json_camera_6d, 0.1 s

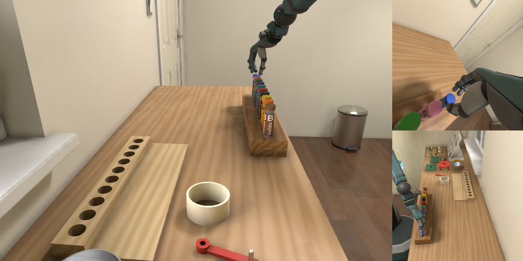R 244 -240 1162, 2 92 39, -43 -35 84, 29, tips 16 25 124, 24 70 125, 6 69 124. Base. Camera 394, -1 -92 -39
{"arm": {"position": [0.244, -0.240, 1.162], "rotation": [-0.904, 0.180, -0.387, -0.426, -0.346, 0.836], "gripper": 0.029, "thumb": [0.016, 0.025, 0.124], "index": [0.024, 0.070, 0.125], "middle": [0.006, 0.069, 0.124]}, "base": [0.000, 0.000, 0.000]}

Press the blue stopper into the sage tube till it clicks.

{"arm": {"position": [0.247, -0.278, 1.137], "rotation": [-0.904, 0.179, -0.388, -0.427, -0.344, 0.836], "gripper": 0.049, "thumb": [0.016, 0.014, 0.124], "index": [0.024, 0.078, 0.125], "middle": [0.006, 0.078, 0.125]}, "base": [0.000, 0.000, 0.000]}
